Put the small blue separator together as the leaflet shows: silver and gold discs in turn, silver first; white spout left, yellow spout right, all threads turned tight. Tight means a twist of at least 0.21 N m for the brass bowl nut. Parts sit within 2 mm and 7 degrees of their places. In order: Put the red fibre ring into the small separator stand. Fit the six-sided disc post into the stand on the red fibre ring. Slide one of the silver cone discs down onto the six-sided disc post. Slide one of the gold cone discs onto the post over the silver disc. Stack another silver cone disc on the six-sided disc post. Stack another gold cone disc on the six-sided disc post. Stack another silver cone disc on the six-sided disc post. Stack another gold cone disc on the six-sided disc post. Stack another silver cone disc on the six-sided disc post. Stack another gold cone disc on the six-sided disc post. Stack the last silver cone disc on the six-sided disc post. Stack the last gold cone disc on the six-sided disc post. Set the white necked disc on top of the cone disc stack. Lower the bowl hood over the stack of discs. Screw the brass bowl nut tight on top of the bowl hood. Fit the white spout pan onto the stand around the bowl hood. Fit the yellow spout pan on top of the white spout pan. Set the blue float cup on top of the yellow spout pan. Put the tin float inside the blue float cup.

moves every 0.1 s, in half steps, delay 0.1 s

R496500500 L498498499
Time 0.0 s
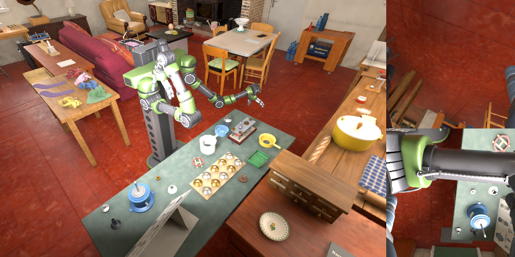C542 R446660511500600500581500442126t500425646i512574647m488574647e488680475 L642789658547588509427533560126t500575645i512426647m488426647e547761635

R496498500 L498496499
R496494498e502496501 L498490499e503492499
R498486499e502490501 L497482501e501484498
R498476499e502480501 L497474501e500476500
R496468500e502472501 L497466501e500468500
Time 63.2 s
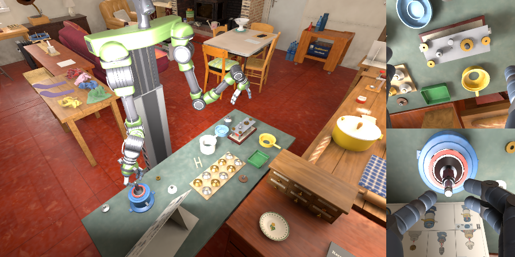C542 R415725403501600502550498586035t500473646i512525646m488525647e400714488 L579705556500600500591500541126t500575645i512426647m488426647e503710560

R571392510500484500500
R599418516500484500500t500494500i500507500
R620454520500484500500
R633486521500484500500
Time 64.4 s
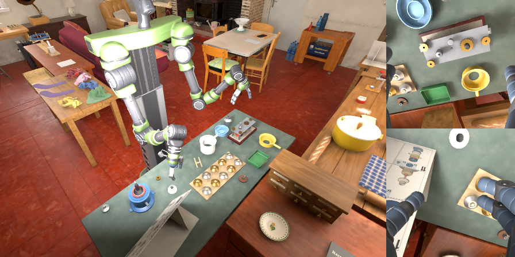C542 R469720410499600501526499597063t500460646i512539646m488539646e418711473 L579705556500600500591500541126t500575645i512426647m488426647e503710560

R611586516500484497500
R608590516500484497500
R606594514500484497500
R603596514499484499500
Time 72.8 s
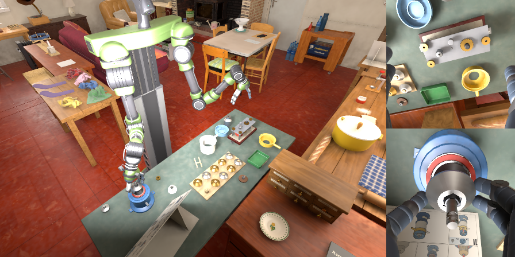C542 R414740402501600501540499592051t500466646i512535647m488533647e398713496 L579705556500600500591500541126t500575645i512426647m488426647e503710560

hold
hold
R499498501
hold
hold
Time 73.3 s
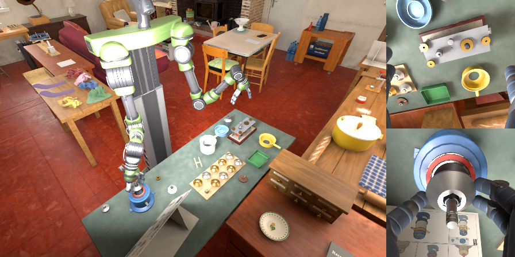C542 R414739402501600501540499592051t500466646i512535647m488533647e398713495 L579705556500600500591500541126t500575645i512426647m488426647e503710560

R499490501
R499484501
R499484501
hold
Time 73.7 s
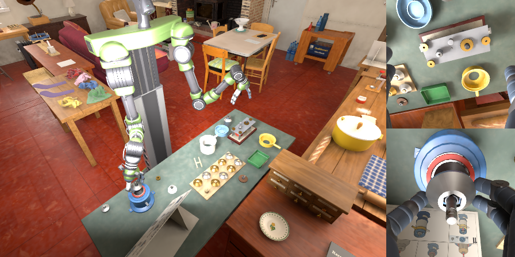C542 R414738402501600501540499592051t500466646i512535647m488533647e398713495 L579705556500600500591500541126t500575645i512426647m488426647e503710560

R499496501
hold
R499498501
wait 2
R499500501500502497500
R497502500500502494500
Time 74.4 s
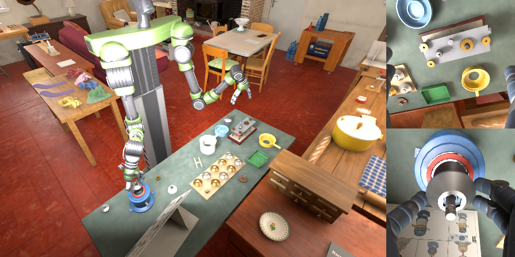C542 R414737402501600501540499592051t500466646i512535647m488533647e398713495 L579705556500600500591500541126t500575645i512426647m488426647e503710560

R497502500500504492500
R497502500500504492500
R499502501500504494500
R499502501500504494500
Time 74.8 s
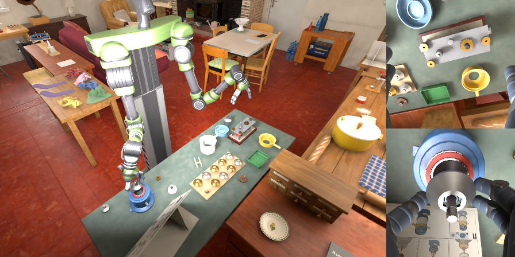C542 R414738402505600501542497591051t500466646i512535647m488533647e398713495 L579705556500600500591500541126t500575645i512426647m488426647e503710560

R499502501500504494500
R499504501500504494500
R499506501500502494500
R499506501500496497500
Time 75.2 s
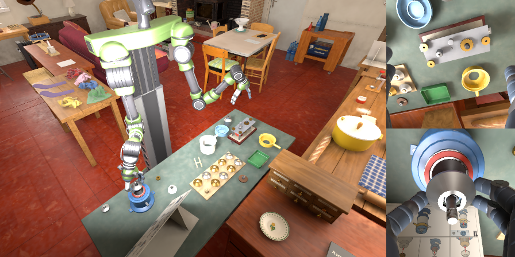C542 R414738402508600501544496590051t500466646i512535647m488533647e398713496 L579705556500600500591500541126t500575645i512426647m488426647e503710560

R497504500500486497500
R499502499499492499500
R497502500499516499500t500505499i500495499m500496499
R499502501500520500500t500498500i500501500m500500499
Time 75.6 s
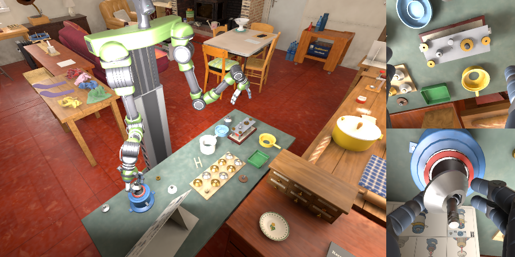C542 R414739402509600501540495591045t500469645i512531647m488531647e398713496 L579705556500600500591500541126t500575645i512426647m488426647e503710560

R499502501500496500500i500501500m500501500
R500502500500480500500
R499500501500480500500
hold
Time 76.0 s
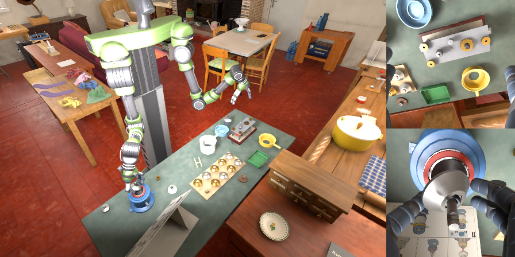C542 R415740402509600501540495592047t500467645i512531646m488531646e398713496 L579705556500600500591500541126t500575645i512426647m488426647e503710560

hold
hold
Rt500494500i500507500m500506500
Rt500491500i500510500m500510500
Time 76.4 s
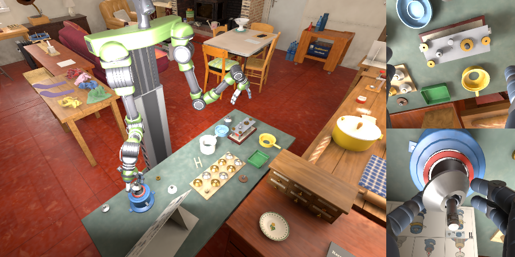C542 R414739402509600501538495592048t500467645i512531646m488532646e398713497 L579705556500600500591500541126t500575645i512426647m488426647e503710560

hold
Rm500505500
hold
hold
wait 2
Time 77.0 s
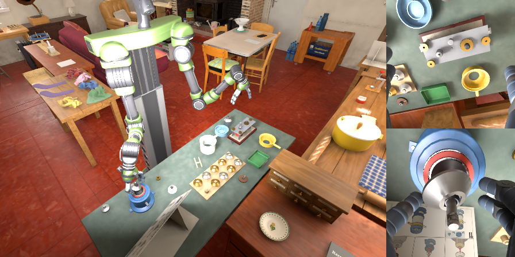C542 R414739402509600501538495592065t500458645i512540646m488541646e398713497 L579705556500600500591500541126t500575645i512426647m488426647e503710560

R499498501496502510500
R500498503492502520500
R500498503488504530500
R500498503486504534500
R500498503485504536500
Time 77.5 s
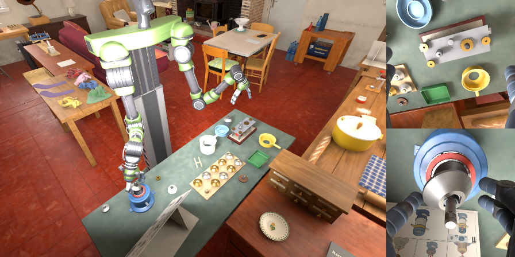C542 R414739402503600499539500592065t500458645i512541646m488541646e397713497 L579705556500600500591500541126t500575645i512426647m488426647e503710560

R499498504485504536500
R499500504485504536500
R499500504485504536500
R500500503486504531500
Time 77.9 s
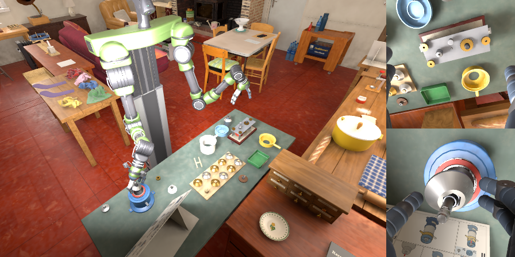C542 R414739403479597489539518590065t500458645i512541646m488541646e395713498 L579705556500600500591500541126t500575645i512426647m488426647e503710560

R500498503489504523500
R499498501493502513500
hold
hold
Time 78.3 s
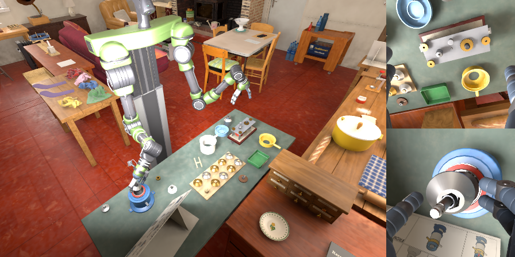C542 R414739403465592483537530588065t500458645i512541646m488541646e394713498 L579705556500600500591500541126t500575645i512426647m488426647e503710560

hold
Rt500504500i500496500m500496500
Rt500505500i500495500m500495500
Rt500505500i500495500m500495500
Rt500505500i500495500m500495500
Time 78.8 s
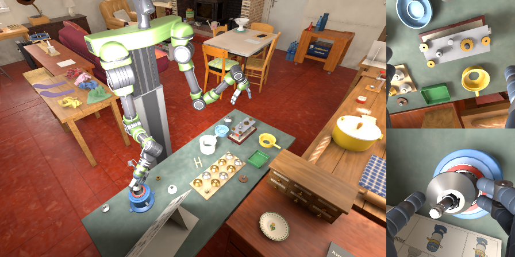C542 R414739403464592483537531588058t500462645i512537646m488537647e394713498 L579705556500600500591500541126t500575645i512426647m488426647e503710560

Rt500505500i500495500m500495500
Rt500503500i500498500m500498500
Rt500504499i500497499m500498499
hold
Rt500505499i500496499m500497499
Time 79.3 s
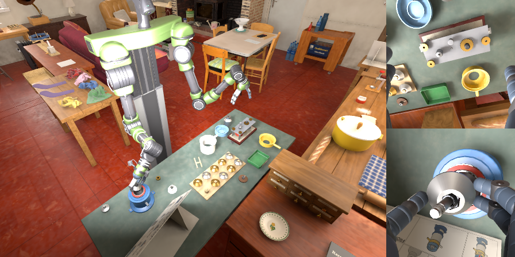C542 R414739403464592483537531588052t500465646i512534646m488534646e394713498 L579705556500600500591500541126t500575645i512426647m488426647e503710560

Ri500496500m500497500
hold
hold
R499496501501500496500
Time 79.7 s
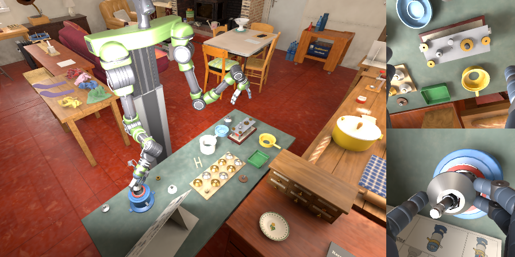C542 R414739403464592483537531588052t500465645i512534646m488534646e394713498 L579705556500600500591500541126t500575645i512426647m488426647e503710560

R497494500504500490500
R497492500507500487500
R497494500508500483500
R497494500510500482500
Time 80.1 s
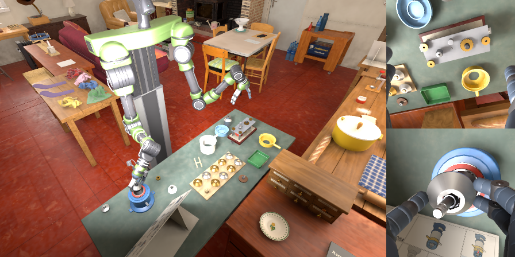C542 R414738403469594485539527588052t500465645i512534647m488534646e394713498 L579705556500600500591500541126t500575645i512426647m488426647e503710560

R497494500508500480500
R496496499508500480500
R496496499508500480500
R497496500511500480500
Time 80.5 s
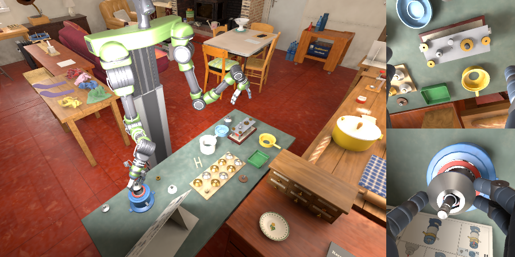C542 R414738403478597490541519589052t500465645i512534647m488534646e395713497 L579705556500600500591500541126t500575645i512426647m488426647e503710560

R499496499511500480500
R499496499508500480500
R497496500508500480500
R497496500507500482500
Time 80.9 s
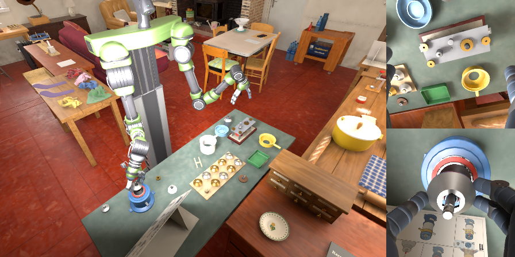C542 R414737402490599496542508590052t500465645i512534647m488534646e397713496 L579705556500600500591500541126t500575645i512426647m488426647e503710560

R497498500507500484500
R497498500
hold
hold
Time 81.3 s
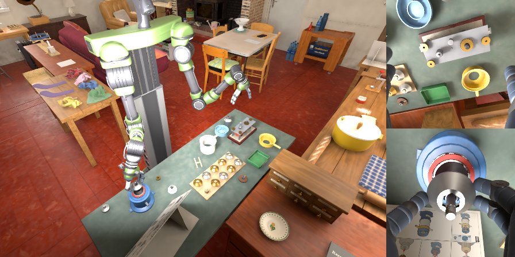C542 R414737402499600499543501590052t500465645i512534647m488534646e398713495 L579705556500600500591500541126t500575645i512426647m488426647e503710560

hold
R499502501501500501500
R499506501501498504500
R499508501
R497508500
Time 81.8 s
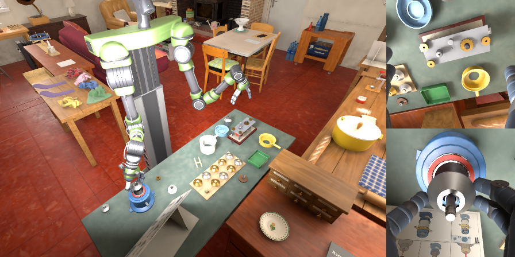C542 R414737402499600500543500590052t500465645i512534647m488534646e398713495 L579705556500600500591500541126t500575645i512426647m488426647e503710560

R499506501
hold
hold
hold
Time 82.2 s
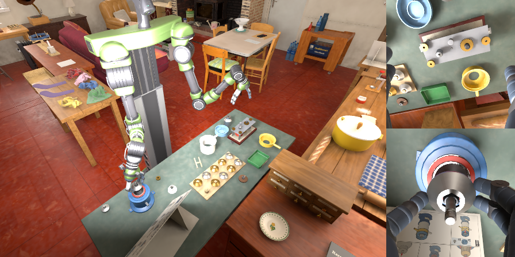C542 R414738402498600500542501591051t500466645i512534647m488534646e398713495 L579705556500600500591500541126t500575645i512426647m488426647e503710560

hold
hold
hold
R496500501
R496500501500494500500
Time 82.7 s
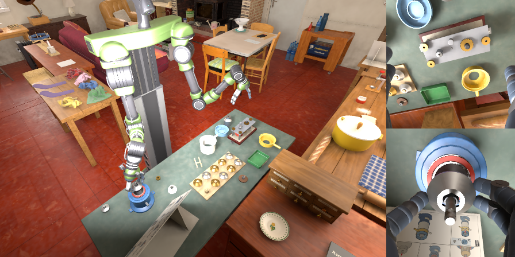C542 R414738402498600500542501591051t500466645i512534647m488534646e398713495 L579705556500600500591500541126t500575645i512426647m488426647e503710560

R496502501500490500500
R499502501500502500500
R499502501500514500500
R500502500500506500500
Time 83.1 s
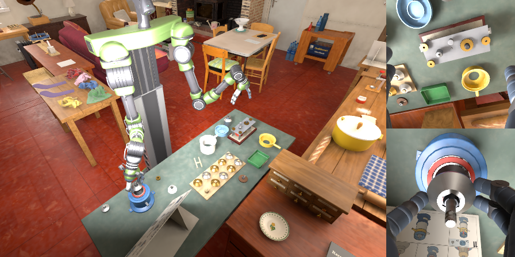C542 R414739403498600500541501591051t500466645i512534647m488534646e398713496 L579705556500600500591500541126t500575645i512426647m488426647e503710560

R499502501500490500500
R499502501500490500500
R499502501500500500500
hold
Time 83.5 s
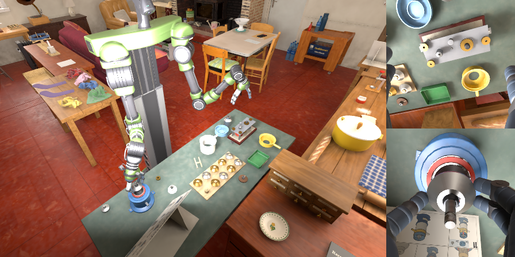C542 R414739403498600500539501592051t500466645i512534647m488534646e398713496 L579705556500600500591500541126t500575645i512426647m488426647e503710560

hold
R497500500500502500500
hold
hold
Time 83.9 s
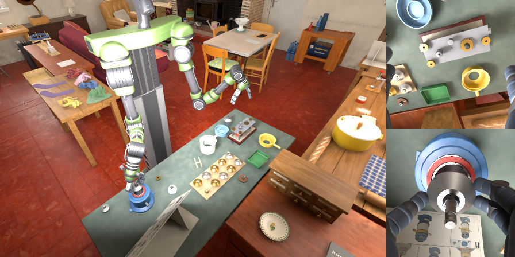C542 R414740402497600500542501591051t500466645i512534647m488534646e398713495 L579705556500600500591500541126t500575645i512426647m488426647e503710560

hold
R499522501
R500544503
R500556503
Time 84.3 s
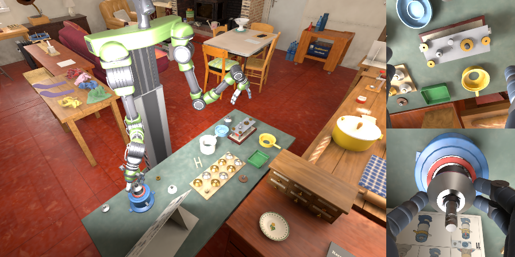C542 R414741402497600501542501591051t500466645i512534647m488534646e398713496 L579705556500600500591500541126t500575645i512426647m488426647e503710560

R499550501t500503500i500497500
R499532501t500501500i500499500m500499500
Rt500499500i500501500m500501500
Rt500498500i500502500m500502500
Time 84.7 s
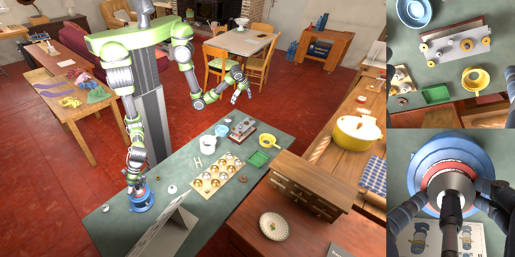C542 R414748403498600501542501591052t500465645i512534646m488534646e397713498 L579705556500600500591500541126t500575645i512426647m488426647e503710560

Rt500497500i500504500m500504501
hold
Ri500504501m500505501
Ri500505501m500505501
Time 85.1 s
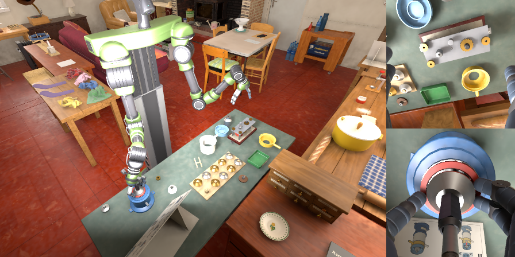C542 R414748402498600501542500591056t500462645i512535646m488534645e397713498 L579705556500600500591500541126t500575645i512426647m488426647e503710560

Rm500506501
Ri500506501
Rm500507502
Ri500506501
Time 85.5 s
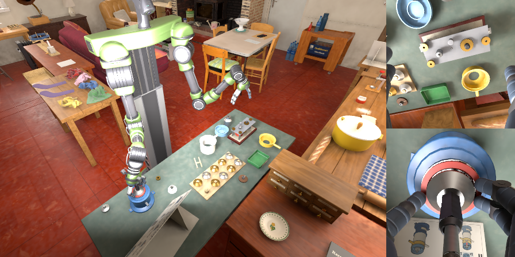C542 R414748402498600501542500591057t500462645i512536646m488535645e397713498 L579705556500600500591500541126t500575645i512426647m488426647e503710560

Ri500505501m500506502
Ri500499500
Rm500507502
R497496503i500497500
R497476503
R499450501m500507501
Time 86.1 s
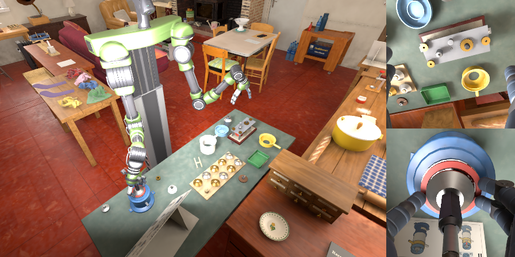C542 R414748402498600501542500591059t500462645i512539647m488537646e397713498 L579705556500600500591500541126t500575645i512426647m488426647e503710560

R499426501497500500500m500498500
R503418503m500496499
R511418506499498499500t500499500
R537434514500492500500t500498500i500501499m500499499
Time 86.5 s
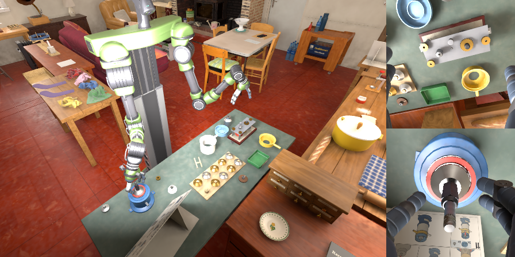C542 R414738403498600500542501591061t500462645i512538647m488540647e398713496 L579705556500600500591500541126t500575645i512426647m488426647e503710560

R574456525500484500500i500501500
R605480536500480500500
R621498542501478499500i500501500
R626508545501476499500
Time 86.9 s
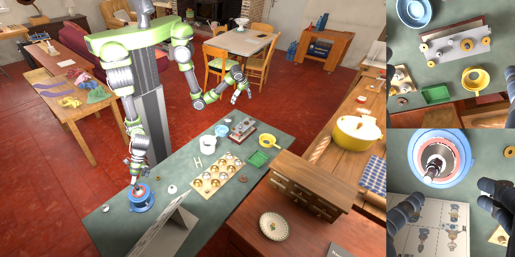C542 R424730406498600499536502593062t500460645i512539647m488539646e398714492 L579705556500600500591500541126t500575645i512426647m488426647e503710560

R628516544501476499500
R626520542500476497500
R626526542500476497500
R625530544500476497500
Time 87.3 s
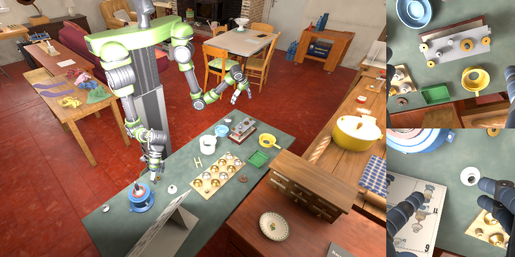C542 R443731412497600499524501597063t500460645i512539647m488539646e399714489 L579705556500600500591500541126t500575645i512426647m488426647e503710560

R624534542500476497500
R624538542501476499500
R622542541501476499500
R619550541501476499500
